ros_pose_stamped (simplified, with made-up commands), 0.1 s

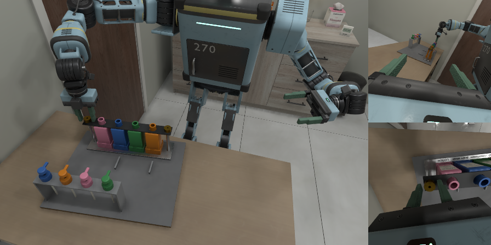R 513 -396 950, 1 0 -100, -29 96 0, 38. L 331 324 1052, 38 -92 -7, -92 -39 8, 110. Base. Camera 1041 139 1560, -70 -20 -69, -30 95 3
right_pose: {position: {x: 0.5132, y: -0.3964, z: 0.9500}, orientation: {x: -0.147, y: 0.989, z: -0.001, w: 0.003}}
right_gripper: {position: 0.0379}
left_pose: {position: {x: 0.3307, y: 0.3236, z: 1.0520}, orientation: {x: 0.625, y: -0.383, z: 0.551, w: 0.400}}
left_gripper: {position: 0.1100}
base: {forward: 0.0000, left: 0.0000, turn_left: 0.000}

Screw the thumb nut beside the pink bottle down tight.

right_pose: {position: {x: 0.5133, y: -0.3965, z: 0.9491}, orientation: {x: -0.147, y: 0.989, z: -0.001, w: 0.003}}
right_gripper: {position: 0.0000}
left_pose: {position: {x: 0.3308, y: 0.3236, z: 1.0516}, orientation: {x: 0.625, y: -0.382, z: 0.550, w: 0.400}}
base: {forward: -0.0001, left: -0.0002, turn_left: 0.000}
